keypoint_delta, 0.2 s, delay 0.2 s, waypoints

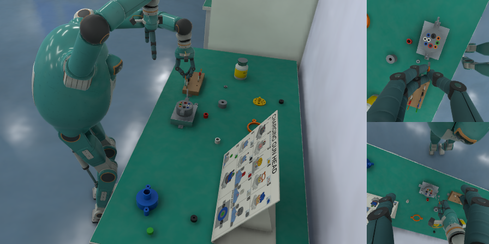R -111 672 1285, 0 100 0, -19 0 98, 126, tips 0 -75 146, 12 74 147, -12 74 147. L 37 862 1384, 7 100 -5, -100 7 -3, 0, tips 0 6 146, 12 -7 147, -12 -3 146. Base. Camera 1067, 2 64 77, 100 -3 0

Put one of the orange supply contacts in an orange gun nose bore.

R499500500 L485552457498500498498500490t500495498i500506498m500502499
